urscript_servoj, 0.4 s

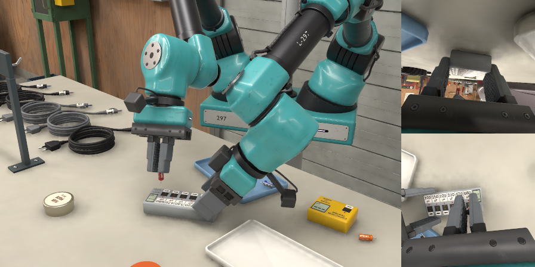R joints -15 49 93 -60 23 55, 783 -79 87, 48 8 -87, 14 -99 -1, 8. L joints -11 61 63 24 50 92, 773 11 32, 7 -64 -77, 99 10 0, 54. Camera 1389 225 435, -86 -32 -39, -35 94 -1
servoj([-0.2576, 0.8517, 1.6312, -1.0512, 0.4058, 0.9657]) # right
rq_move(233) # right
servoj([-0.1948, 1.0685, 1.1038, 0.4228, 0.8756, 1.5992]) # left
rq_move(107) # left

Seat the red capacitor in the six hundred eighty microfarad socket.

servoj([-0.2432, 0.8691, 1.6749, -1.2876, 0.3939, 1.2203]) # right
rq_move(255) # right
rq_move(146) # left
